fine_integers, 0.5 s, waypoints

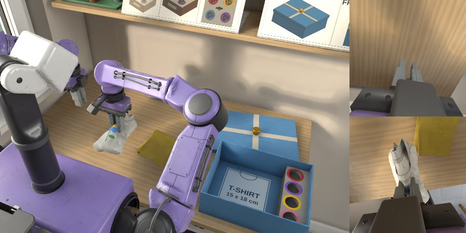R 408 56 143, 0 0 -100, -1 -100 0, 14. L 512 284 112, 0 -9 -100, -100 -1 0, 16. Base. Camera -247 -410 841, 71 28 -64, 38 -93 1
40848,5627,14274,31380,-160,16,1438,51180,28355,11161,21913,-21635,999,1600,0,0,0

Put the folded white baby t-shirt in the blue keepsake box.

41093,-13762,17445,31378,-164,7,1005,51148,28320,11183,21917,-21637,994,1600,0,0,2
